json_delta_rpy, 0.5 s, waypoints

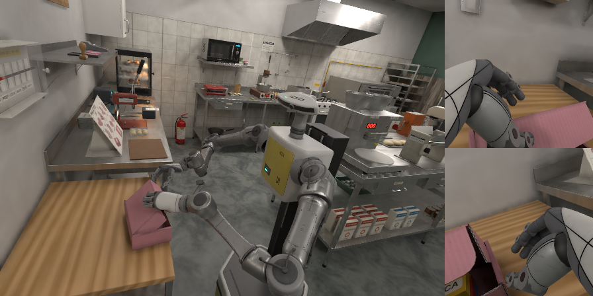R 644 -185 109, 50 59 -63, 82 -56 12, 30, tips 15 28 134, 25 74 135, 6 74 136, -12 74 131. L 665 31 179, 23 -74 -64, -95 -2 -32, 52, tips 13 -16 134, 25 -84 135, 7 -84 136, -11 -85 131. Base. Camera 731 831 785, -33 -85 -40, -94 31 13

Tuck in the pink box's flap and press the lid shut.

{"right": {"position": {"x": 21.7, "y": 0.2, "z": -1.1}, "rotation": {"roll": -4.9, "pitch": 13.2, "yaw": 13.5}, "grip": 0.36, "thumb": {"thumb_x": -0.8, "thumb_y": -3.9, "thumb_z": 0.0}, "index": {"index_x": 0.0, "index_y": 3.9, "index_z": 0.1}, "middle": {"middle_x": 0.1, "middle_y": 4.2, "middle_z": 0.0}, "ring": {"ring_x": 0.0, "ring_y": 4.2, "ring_z": 0.1}}, "left": {"position": {"x": 0.0, "y": 0.2, "z": -0.3}, "rotation": {"roll": -0.1, "pitch": -0.1, "yaw": 0.0}, "grip": 0.49, "thumb": {"thumb_x": 0.4, "thumb_y": -0.4, "thumb_z": 0.0}, "index": {"index_x": 0.0, "index_y": -0.1, "index_z": 0.0}, "middle": {"middle_x": 0.0, "middle_y": -0.1, "middle_z": 0.0}, "ring": {"ring_x": 0.0, "ring_y": -0.3, "ring_z": 0.0}}, "base": {"forward": 0.0, "left": 0.5, "turn_left": 0.0}}
